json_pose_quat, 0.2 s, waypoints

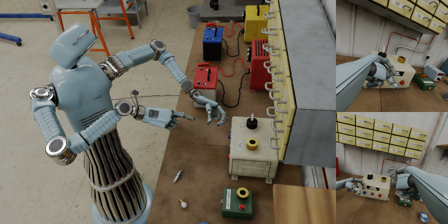R 440 257 346, -20 44 -88, 78 61 13, 0, tips 34 119 86, 32 167 127, 6 62 69, -10 58 62, -21 57 57. L 419 496 173, 56 -61 -56, -75 -67 -1, 33, tips 16 -64 127, 26 -114 127, 6 -114 127, -9 -63 72, -20 -60 63. Camera 1280 -236 1283, -65 36 -67, 56 82 -10
{"right": {"position": [0.440, 0.257, 0.346], "rotation": [0.189, -0.412, -0.876, -0.162], "gripper": 0.000, "thumb": [0.034, 0.119, 0.086], "index": [0.032, 0.167, 0.127], "middle": [0.006, 0.062, 0.069], "ring": [-0.010, 0.058, 0.062], "little": [-0.021, 0.057, 0.057]}, "left": {"position": [0.419, 0.496, 0.173], "rotation": [0.187, 0.804, -0.363, 0.432], "gripper": 0.033, "thumb": [0.016, -0.064, 0.127], "index": [0.026, -0.114, 0.127], "middle": [0.006, -0.114, 0.127], "ring": [-0.009, -0.063, 0.072], "little": [-0.020, -0.060, 0.063]}}

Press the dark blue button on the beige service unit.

{"right": {"position": [0.426, 0.285, 0.346], "rotation": [0.212, -0.367, -0.887, -0.183], "thumb": [0.035, 0.119, 0.086], "ring": [-0.010, 0.059, 0.063], "little": [-0.020, 0.057, 0.057]}, "left": {"position": [0.423, 0.505, 0.190], "rotation": [0.177, 0.784, -0.433, 0.407], "thumb": [0.016, -0.063, 0.127], "index": [0.025, -0.113, 0.127]}}
